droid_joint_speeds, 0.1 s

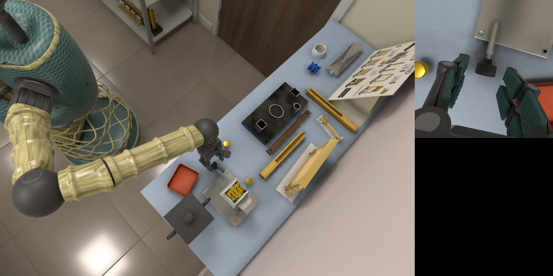R joints 139 42 38 100 -72 -69 -97, 789 -338 68, 18 -16 -97, -67 -74 -1, 52. Torso joints 452. Base. Camera 734 -608 1091, 2 33 -94, 100 8 5

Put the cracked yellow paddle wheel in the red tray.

[0.19, 0.07, 0.03, -0.23, 0.07, -0.13, -0.28, 0.54, -0.012, 0.000, 0.000, 0.00]
